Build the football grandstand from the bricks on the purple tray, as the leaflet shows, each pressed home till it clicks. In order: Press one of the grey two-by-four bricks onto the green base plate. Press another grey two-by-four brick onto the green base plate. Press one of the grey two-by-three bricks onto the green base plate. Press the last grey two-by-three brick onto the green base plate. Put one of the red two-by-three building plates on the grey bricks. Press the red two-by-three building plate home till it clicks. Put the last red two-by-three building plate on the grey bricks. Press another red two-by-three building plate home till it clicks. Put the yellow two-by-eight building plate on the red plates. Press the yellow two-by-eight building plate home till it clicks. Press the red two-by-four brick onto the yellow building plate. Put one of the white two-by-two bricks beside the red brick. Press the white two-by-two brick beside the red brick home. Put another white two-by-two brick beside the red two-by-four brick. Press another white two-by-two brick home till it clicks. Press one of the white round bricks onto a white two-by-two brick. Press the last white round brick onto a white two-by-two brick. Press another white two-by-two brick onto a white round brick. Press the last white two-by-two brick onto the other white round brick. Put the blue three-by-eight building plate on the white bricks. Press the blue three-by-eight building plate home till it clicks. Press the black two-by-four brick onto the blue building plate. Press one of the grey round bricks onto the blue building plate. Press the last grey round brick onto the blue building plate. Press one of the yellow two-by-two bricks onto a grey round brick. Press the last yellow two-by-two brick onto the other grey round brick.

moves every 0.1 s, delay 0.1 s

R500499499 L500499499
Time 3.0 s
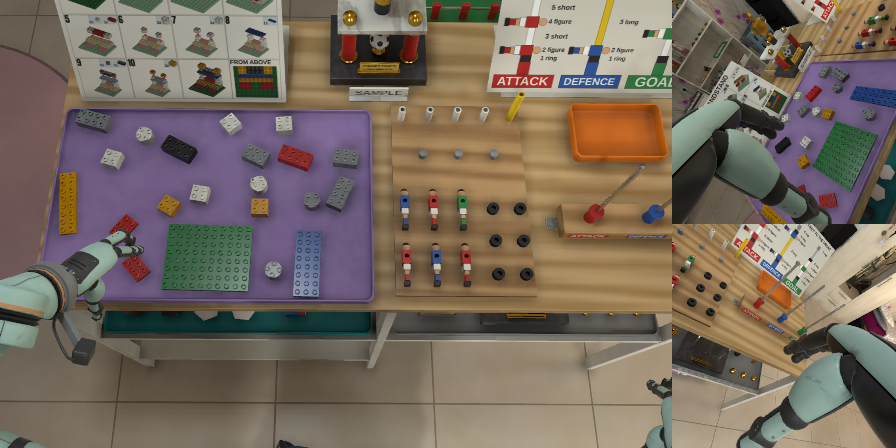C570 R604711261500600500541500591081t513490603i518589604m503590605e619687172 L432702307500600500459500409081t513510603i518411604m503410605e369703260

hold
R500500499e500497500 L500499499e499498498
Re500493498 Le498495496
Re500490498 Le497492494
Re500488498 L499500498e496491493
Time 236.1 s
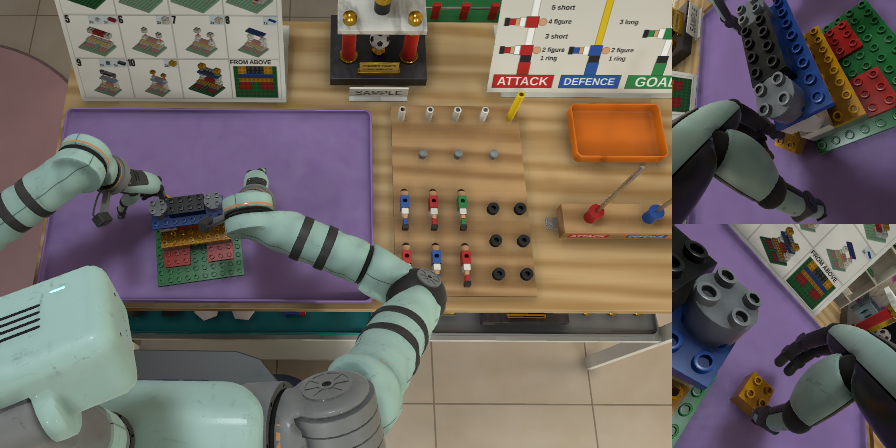C570 R469772364500600500504500600044t513511604i520567605m505568605e536737308 L417770360473595485417469454048t513503605i513420606m505464562e351732313

L500507499
L499505499
L497502501
L493499504
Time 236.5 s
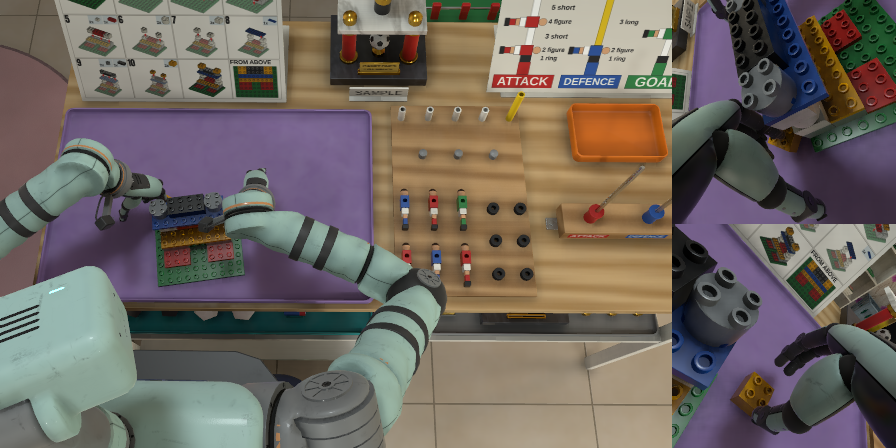C570 R469772364500600500504500600044t513511604i520567605m505568605e536736308 L416774360473595485417469453048t513503605i513419606m505464562e352734312

L488499507i500496498
L485500508i499496498
L485501508i498496497
L489503506
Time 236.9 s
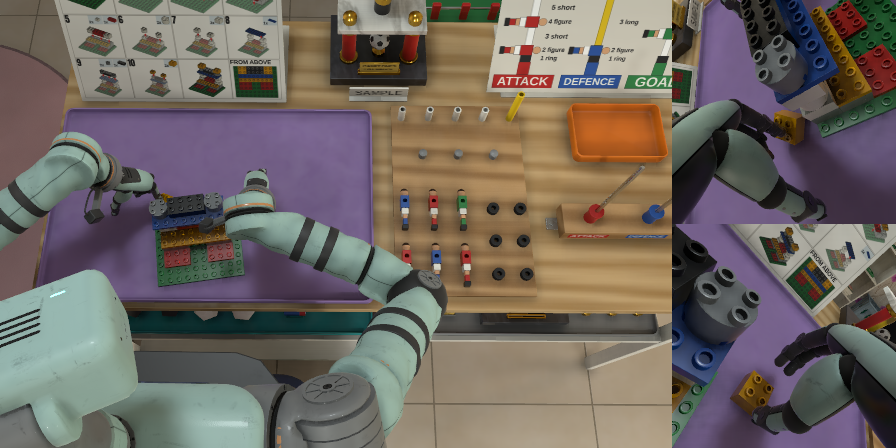C570 R469772363500600501504499600044t513511604i520567605m505568605e536736308 L412773363474596486416470454049t513503605i514418606m505464562e350733311

L496499502i499496496
L502493498i499498497
R501498498 L503487497i499501500
L501484498i500503502
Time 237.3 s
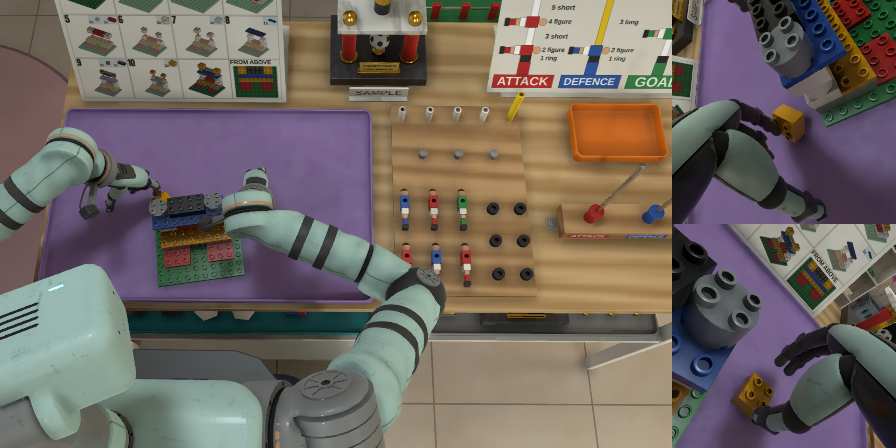C570 R469772364500600500504500600044t513511604i520567605m505568605e536736308 L410772364473595485417469453050t513503605i512416602m505464562e349732312

L500489499
Li501502502
hold
hold
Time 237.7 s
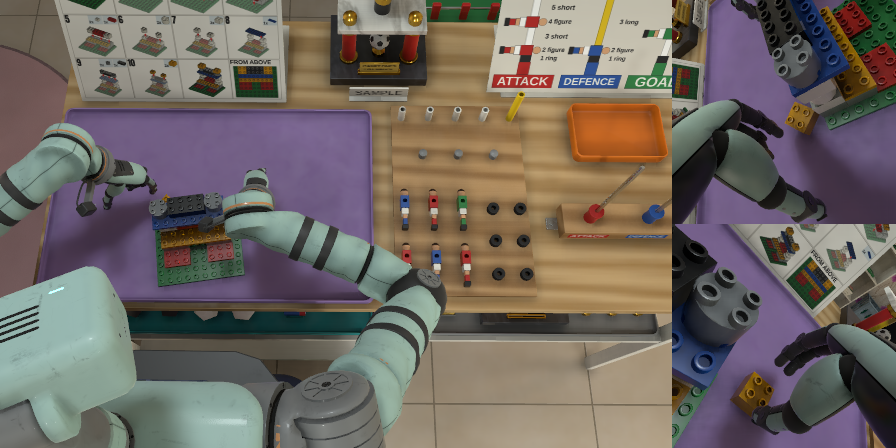C570 R469772364500600500504500600044t513511604i520567605m505568605e536736308 L410769364473595485417469453049t513503605i512418605m505464562e349730313

R500505499500499499500
R500512499500498499500
R500514499
R500512499t500503500i500497500m500497500
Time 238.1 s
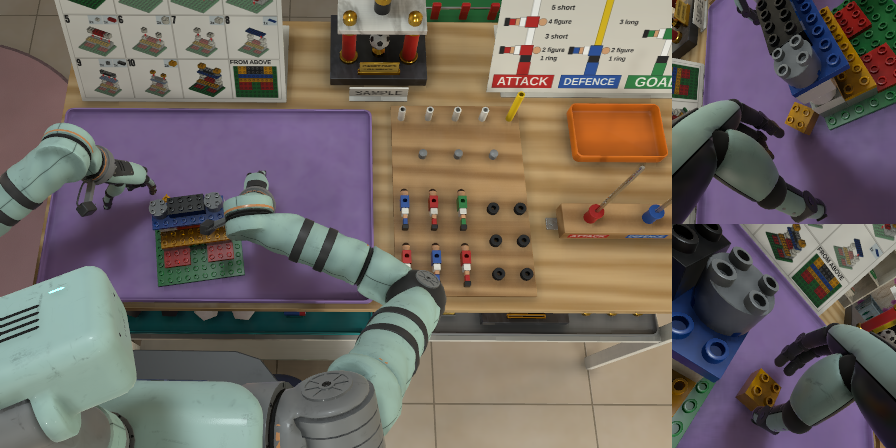C570 R469775364501600500503500600044t513511604i520567605m505568605e535737307 L410769364473595485417469453049t513503605i513418605m505464562e349730313

R500508500t500506500i500495500m500495500e501499501
R500503500m500495500
R500500499t500505500i500495500m500495500
Rt500504500i500495500m500495500
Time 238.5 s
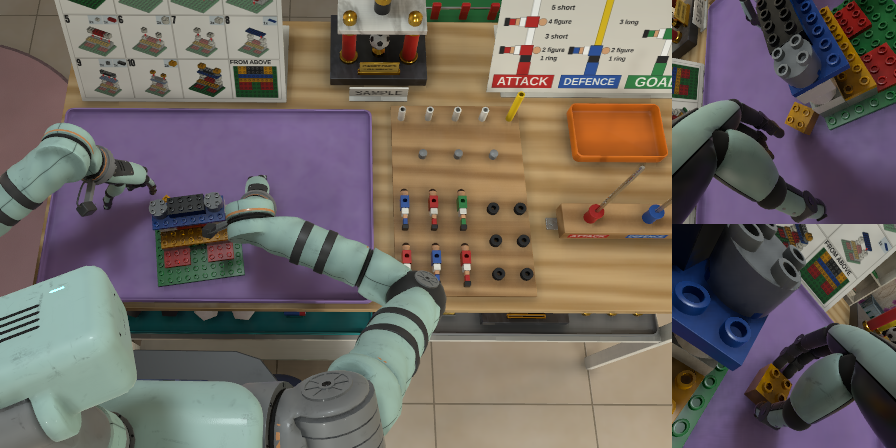C570 R469779364501600500503500600034t513516604i520563605m505563605e536737307 L410769364473595485417469453049t513503605i513418605m505464562e349730313

Rt500503500m500495500
Rt500503500i500496500m500495500
R501499499t500502500i500499500m500499500
Rt501509498i500497499m500496498
Rt501516496i499494498m500494497
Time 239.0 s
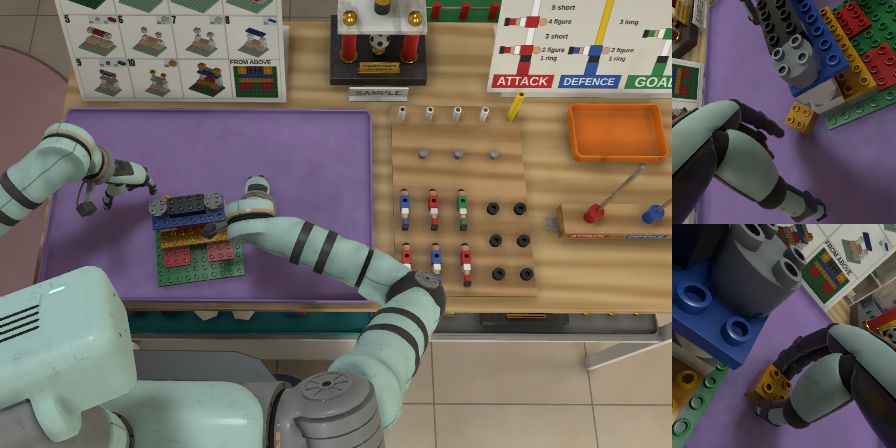C570 R469779364501600500503500600029t513517605i520559605m505559606e536737307 L410769364473595485417469453049t513503605i513418605m505464562e349730313

Rt501518495i499492498m500492497
R500497499i499491498m500491497
R500492499
R499484499
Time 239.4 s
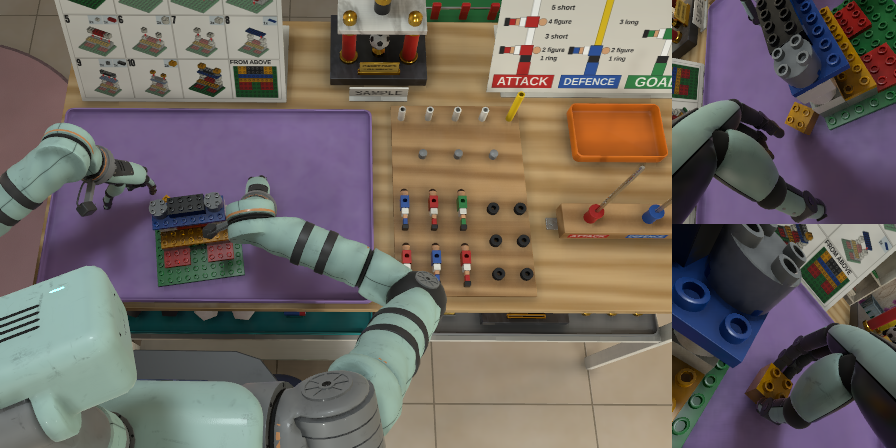C570 R469780364501600500503500600027t513520604i520559605m505559605e536737307 L410769364473595485417469453049t513503605i513418605m505464562e349730313

R497470498500499500500
R494458497500498500500
R490453495500497500500e493486516
R485452494499496500500e489484520
